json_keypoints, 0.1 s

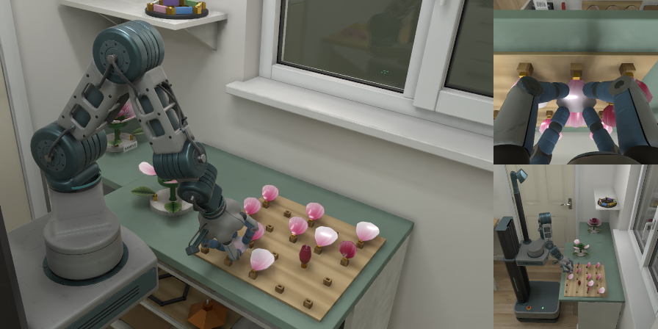R 391 -109 62, 51 0 -86, 61 71 36, 34, tips 0 -26 157, 27 0 157, 0 28 158, -26 0 158. Base. Camera -369 -664 771, 73 51 -47, 59 -81 4
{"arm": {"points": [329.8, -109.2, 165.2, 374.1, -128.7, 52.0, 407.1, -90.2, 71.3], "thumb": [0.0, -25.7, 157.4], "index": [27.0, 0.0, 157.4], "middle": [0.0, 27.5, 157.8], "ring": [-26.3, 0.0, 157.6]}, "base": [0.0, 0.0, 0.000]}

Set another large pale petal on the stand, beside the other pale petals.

{"arm": {"points": [328.5, -109.2, 171.0, 377.8, -123.4, 60.7, 401.9, -95.3, 75.0], "thumb": [0.0, -0.8, 144.4], "index": [-8.0, 0.0, 136.4], "middle": [0.0, -8.4, 135.8], "ring": [8.6, 0.0, 136.6]}, "base": [0.1, 0.0, 0.000]}
